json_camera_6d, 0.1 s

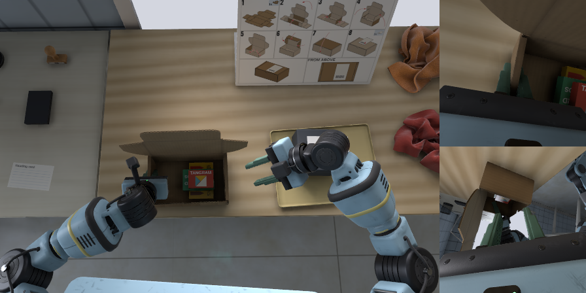R 90 69 894, -72 30 63, 46 88 11, 38. L -193 79 1005, -3 -29 96, 100 -3 2, 9. Base. Camera 1023, 0 -27 -96
{"right": {"position": [0.090, 0.069, 0.894], "rotation": [0.523, -0.371, 0.767, 0.461, 0.881, 0.111], "gripper": 0.038}, "left": {"position": [-0.193, 0.079, 1.005], "rotation": [-0.024, -0.957, -0.290, 0.999, -0.030, 0.018], "gripper": 0.009}, "base": [0.000, 0.000, 0.000]}

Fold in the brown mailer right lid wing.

{"right": {"position": [0.106, 0.056, 0.894], "rotation": [0.501, -0.165, 0.850, 0.261, 0.965, 0.033], "gripper": 0.038}, "left": {"position": [-0.193, 0.079, 1.006], "rotation": [-0.021, -0.957, -0.289, 0.999, -0.029, 0.023], "gripper": 0.006}, "base": [0.000, 0.000, 0.000]}
